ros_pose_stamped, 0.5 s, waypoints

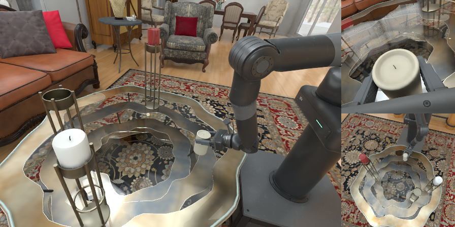R 509 34 525, 91 -25 -34, -27 -96 0, 64. Camera 532 719 1109, 17 -81 -57, -96 -26 8
pose: {position: {x: 0.5089, y: 0.0344, z: 0.5250}, orientation: {x: 0.811, y: -0.111, z: 0.569, w: 0.076}}
gripper: {position: 0.0641}

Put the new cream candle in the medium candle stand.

pose: {position: {x: 0.6279, y: 0.0960, z: 0.6553}, orientation: {x: 0.817, y: -0.049, z: 0.573, w: 0.033}}
gripper: {position: 0.0543}
